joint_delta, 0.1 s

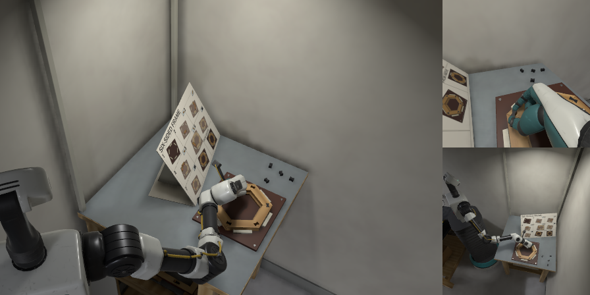R joints 5 45 69 13 -36 94, 481 -639 51, 59 13 -80, 22 -98 0, 5, tips 15 33 124, 16 61 126, 7 46 63, -10 43 55, -22 42 51. Torso joints 462. Base. Camera -589 -177 1390, 67 -26 -70, -29 -95 7

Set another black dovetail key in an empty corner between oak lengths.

R499500499499502500495t501506498i501494498m500499501r500500500l500500501 B500500500
